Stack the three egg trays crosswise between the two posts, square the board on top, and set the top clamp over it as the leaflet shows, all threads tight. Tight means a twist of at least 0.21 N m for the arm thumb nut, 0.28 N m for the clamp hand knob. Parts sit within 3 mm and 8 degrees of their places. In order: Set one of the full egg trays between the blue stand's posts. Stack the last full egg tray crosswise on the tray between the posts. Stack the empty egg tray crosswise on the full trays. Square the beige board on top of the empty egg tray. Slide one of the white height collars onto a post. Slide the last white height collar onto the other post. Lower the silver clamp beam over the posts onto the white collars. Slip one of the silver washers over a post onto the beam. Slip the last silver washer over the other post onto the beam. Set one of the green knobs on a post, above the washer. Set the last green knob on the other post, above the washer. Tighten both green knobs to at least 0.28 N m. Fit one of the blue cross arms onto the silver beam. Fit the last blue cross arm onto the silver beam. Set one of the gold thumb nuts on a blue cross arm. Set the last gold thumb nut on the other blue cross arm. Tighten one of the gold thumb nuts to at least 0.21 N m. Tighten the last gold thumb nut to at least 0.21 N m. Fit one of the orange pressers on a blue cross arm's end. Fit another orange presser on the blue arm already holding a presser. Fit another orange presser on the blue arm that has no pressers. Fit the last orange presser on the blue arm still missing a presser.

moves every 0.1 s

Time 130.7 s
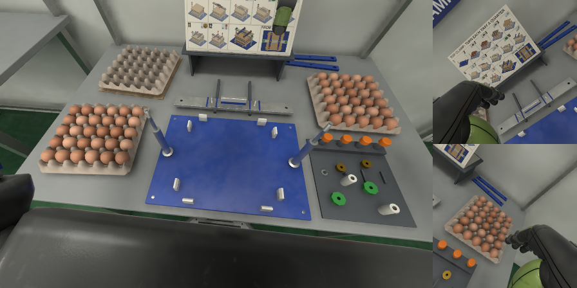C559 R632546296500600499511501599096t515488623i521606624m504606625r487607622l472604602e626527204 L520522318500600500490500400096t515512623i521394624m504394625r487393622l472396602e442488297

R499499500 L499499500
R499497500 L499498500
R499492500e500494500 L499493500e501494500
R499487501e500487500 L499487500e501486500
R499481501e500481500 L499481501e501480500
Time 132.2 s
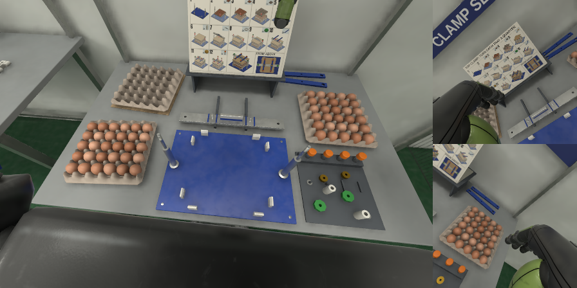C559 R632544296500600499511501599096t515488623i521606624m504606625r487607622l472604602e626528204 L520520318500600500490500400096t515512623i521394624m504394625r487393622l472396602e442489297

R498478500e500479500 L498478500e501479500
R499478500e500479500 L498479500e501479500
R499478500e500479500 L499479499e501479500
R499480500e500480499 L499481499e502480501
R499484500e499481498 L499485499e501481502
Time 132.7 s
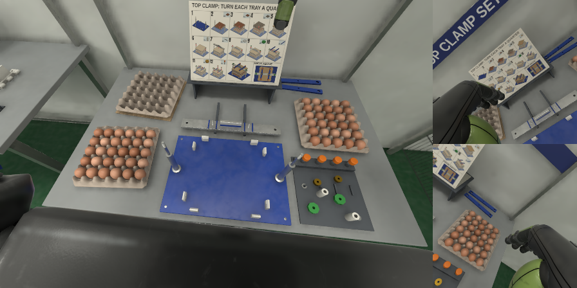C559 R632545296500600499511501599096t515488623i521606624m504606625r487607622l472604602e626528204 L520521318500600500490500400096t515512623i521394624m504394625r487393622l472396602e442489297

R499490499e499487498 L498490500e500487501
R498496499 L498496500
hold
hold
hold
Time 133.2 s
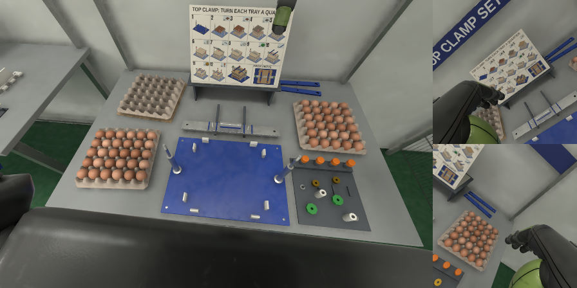C559 R632546296500600499511501599096t515488623i521606624m504606625r487607622l472604602e626527204 L520521318500600500490500400096t515512623i521394624m504394625r487393622l472396602e442488297

hold
Lt518491501m500512500r500508501l500508504
Lt522482501i500501500m500514500r500511501l500513506
Lt520469502m500513500r500510501
Lt511458498i500502500r500508500l501507503
Lt506461495i500505501r500507499
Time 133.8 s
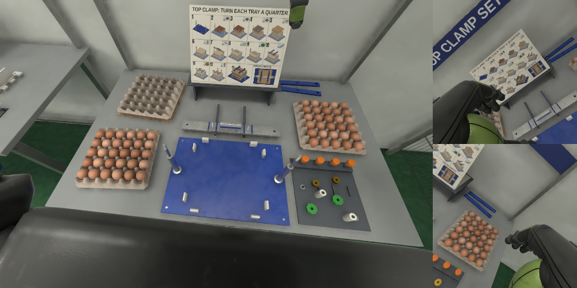C559 R632546296500600499511501599096t515488623i521606624m504606625r487607622l472604602e626527204 L520521318500600500490500400065t538482625i521396624m504408625r488405623l472408608e442488297

Lt505471494i500506501
Lt505485495i500507501
Lt506494497i500506501
Lt507498498i500506500
Lt507499498i500505500
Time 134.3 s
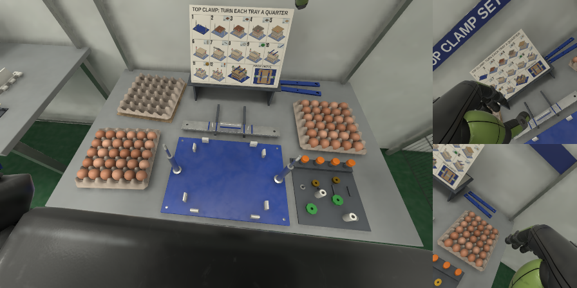C559 R632546296500600499511501599096t515488623i521606624m504606625r487607622l472604602e626527204 L520521318500600500490500400031t547454618i521406626m504409625r488410622l473410609e442488297

Lt507499498
Lt507499497
Lt507499497i500501500
Lt507499497
L498499499t507499497
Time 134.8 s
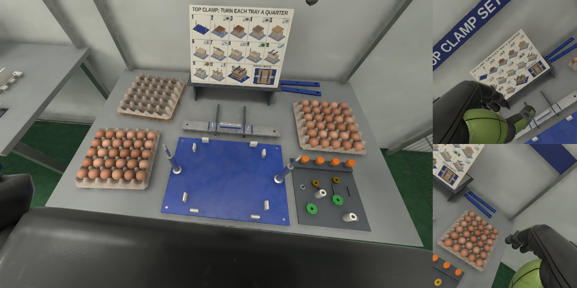C559 R632546296500600499511501599096t515488623i521606624m504606625r487607622l472604602e626527204 L520521318500600500490500400028t558452614i521409626m504409625r488410622l473410609e442488297

L497498499t507499496
Lt507499496
Lt508498495
Lt511497493
L499499499t512496491
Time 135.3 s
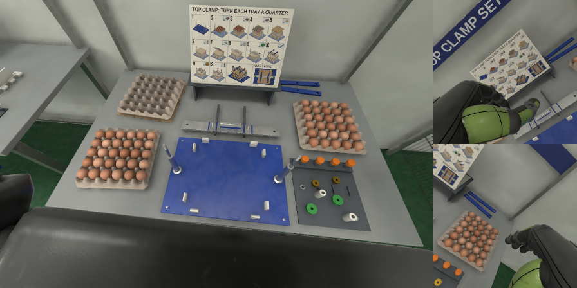C559 R632546296500600499511501599096t515488623i521606624m504606625r487607622l472604602e626527204 L520521318500600500490500400026t571450607i521409626m504409625r488410622l473411609e441488297

Rt522513500i500499500m500486500r500490501l500489505
Rt522521501l500487506 Lt504499496
Rt519536501i500498500m500487500r500490501
Rt509540497i500495501r500492500l501495502
Rt505536496i500494501r500493499
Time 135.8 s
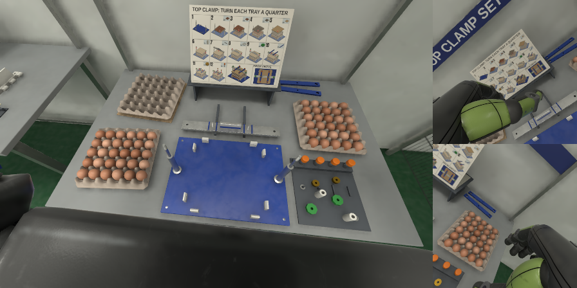C559 R632546296500600499511501599060t538522625i521603625m504591625r488595623l472592608e626527204 L520521318500600500490500400023t579447600i521409626m504409625r488410622l472411609e441488297

Rt505525495i500493501
Rt505513496i500494501
Rt506506497i500494500
Rt507502497i500495500
Rt507501498 Lt500499499
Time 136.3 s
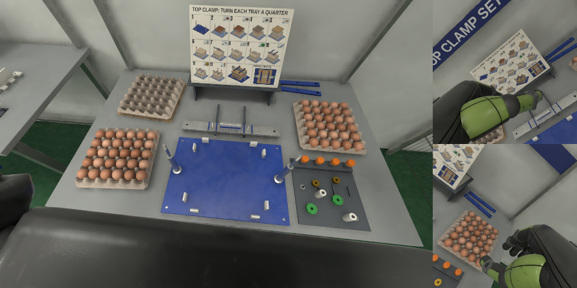C559 R632546296500600499511501599030t547547618i521592626m504591625r488590622l473591608e626527204 L520521318500600500490500400023t579447600i521409626m504409625r488410622l472411609e441488297

Rt507501498
Rt507501497i500499500
Rt507501497 Lt501500500
Rt507501497 Lt501500500
Rt507501497
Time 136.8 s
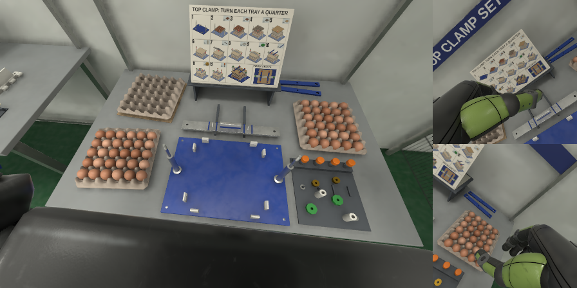C559 R632546296500600499511501599028t558548614i521591626m504591625r488590622l473591608e626527204 L520521318500600500490500400023t580447600i521409626m504409625r488410622l472411609e441488297

R498497499t507501496 Lt501500499
Rt507501496
R498498499t508501495
Rt511502493
Rt512503491
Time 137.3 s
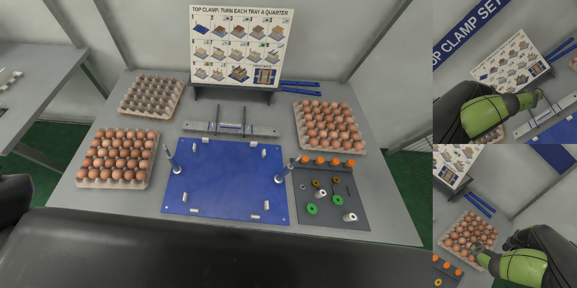C559 R632545296500600499511501599025t571550607i521591626m504591625r488590622l472591608e626527204 L520521318500600500490500400023t581447599i521409626m504409625r488410622l472411609e441488297

Rt506502496 Lt500499499
Rt504502496
hold
Lt501500500
Lt501500500
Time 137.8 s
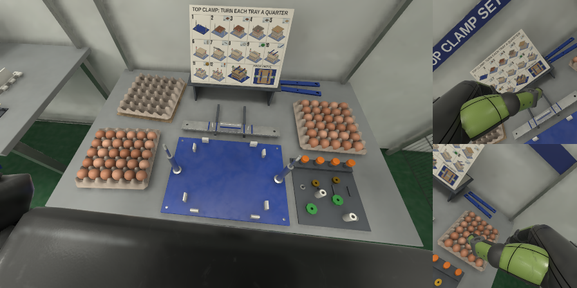C559 R632545296500600499511501599023t579553600i521591626m504591625r488590622l472591608e626527204 L520521318500600500490500400022t581446598i521409626m504409625r488410622l472411609e441488297

hold
Lt501500499
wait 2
Rt501500499
Lt500499499
hold
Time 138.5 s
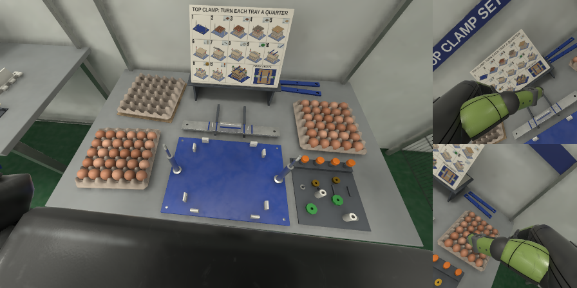C559 R632545296500600499511501599023t580553599i521591626m504591625r488590622l472591608e626527204 L520521318500600500490500400021t583446596i521409626m504409625r488410622l472411609e441488297

hold
Lt501500499 B501498500
B503493499
B506484497
B509476495
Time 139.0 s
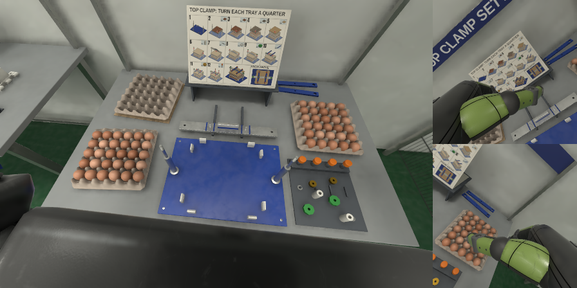C559 R632544296501600499511501599023t580553599i521591626m504591625r488590622l472590608e627527204 L520521318501600500490501400021t583445595i521409626m504409625r488410622l472411609e442488297

B512468494
B515461493
B518455492
B519452491
B520449491
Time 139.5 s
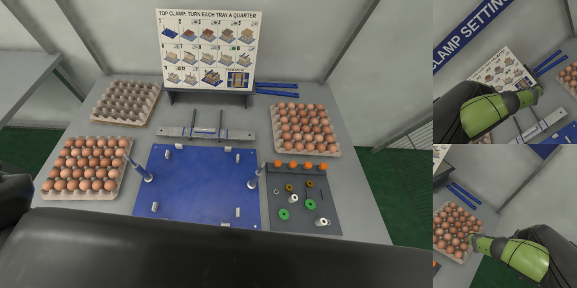C559 R632545296500600499511501599023t580553599i521591626m504591625r488590622l472590609e623527203 L520521318500600500490500400021t584445595i521409626m504409625r488410622l472411609e439488296

B521446490
B521445490
B520446490
Lt501500500 B520448491
Rl500501500 B519451491
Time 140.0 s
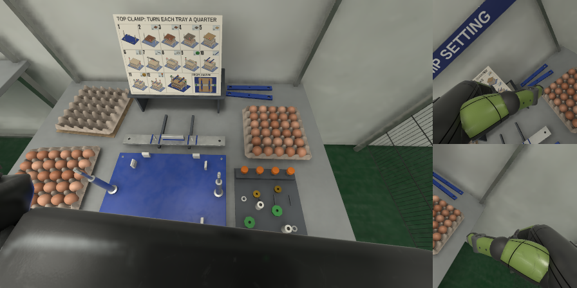C559 R632545296500600499511501599023t580553599i521591626m504591625r488590622l472590609e623527203 L520521318500600500490500400021t584445595i521409626m504409625r488410622l472411609e438488296

Rl500501500 B517455492
Lt500499499 B515461493
B513467494
B510474495
Rl500501500 B507482497
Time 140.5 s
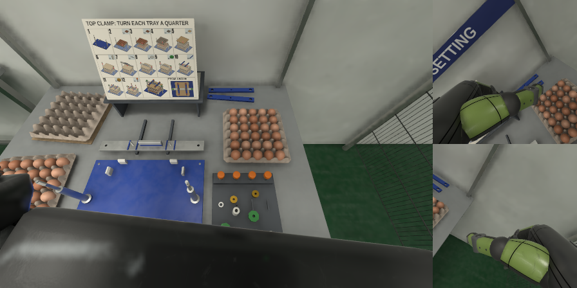C559 R631545296500600499511501599023t580553599i521591626m504591625r488590622l472590609e624527203 L519521317500600500490500400020t584444594i521409626m504409625r488410622l472411609e438488296

Rl500501500 L496499498t501500500 B504490498
hold
Lt500501501
Lt498501502
Lt497502503
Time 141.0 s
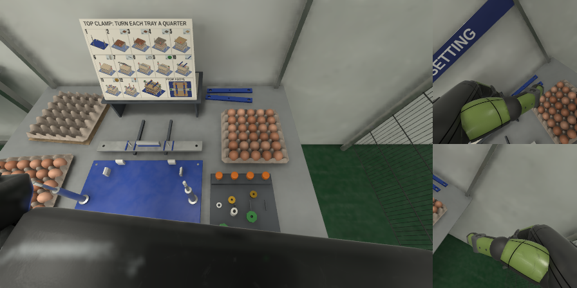C559 R632545296501600499511501599023t580553599i521591626m504591625r488590622l472589609e627527204 L519521318500600500490500400021t584445596i521409626m504409625r488410622l472411609e442488297

Lt496502504
Lt496502504
hold
hold
hold
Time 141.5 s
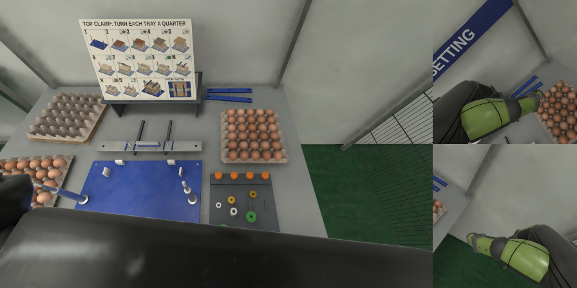C559 R632545296500600499511501599023t580553599i521591626m504591625r488590622l472589609e626527204 L520521318500600500490500400023t579447600i521409626m504409625r488410622l472411609e441488297

R507496511504500495500 L498506511497493495500
R518495524508500489500 L499515524493485489500
R526498531510500486500 L501524534491480486500
R530500532511499484500 L502531540490478485500
R531500532512498482500 L501538543489475485500
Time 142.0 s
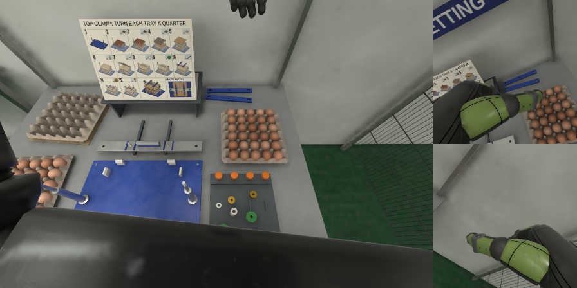C559 R645544310522596515508483598023t580553599i521591626m504591625r488590622l472589609e629529209 L522533333523597490520485403023t579448600i521409626m504409625r488410622l472411609e440495304

R531497533512498480500 L499544544489471485500t500499499
R530495534512497477500 L496551543489469486500
R528493535513495474500 L493558543489468487500e500531520
R523491537513494472500 L490564540489467488500t501500500e501532519
R517489539512493470500 L488567535490466490500t501500500
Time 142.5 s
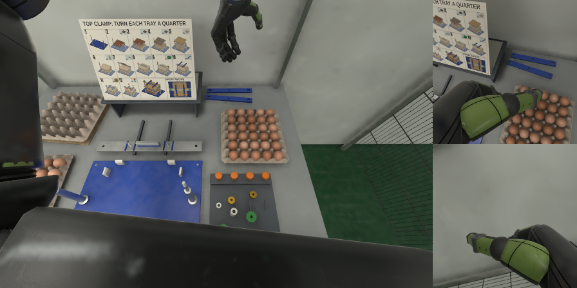C559 R662541330559572537487463592023t580553599i521591626m504591625r488590622l472589609e632536217 L520564357552585493563456436023t580447599i521409626m504409625r488410622l472411609e439512315

R509487540511491468500 L485570530491467492500
R501486541510489466500 L483570524491469494500t501500499
R491484542510487464500 L481567517492471496500
R481485542509486462500 L481563511493473498500
R469488541508484461500 L482554507495477499500
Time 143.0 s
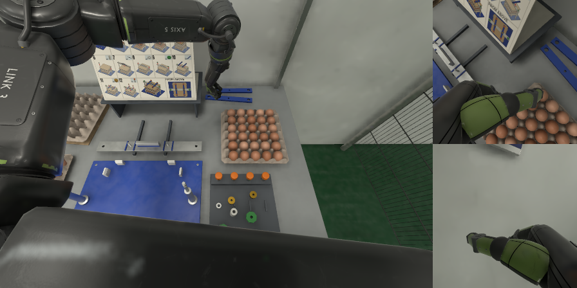C559 R660532354577516562444472578023t580553599i521591626m504591625r488590622l472589609e635549232 L511601368558581511581444484022t581447599i521409626m504409625r488410622l472411609e439532322

R460490539507483461500 L484546503496481500500
R463494529505487470500 L490526500498489500500t500499499
R472497517503491480500 L496507499
R477499510502492485500
R477500510502492486500 L499498498t501500500
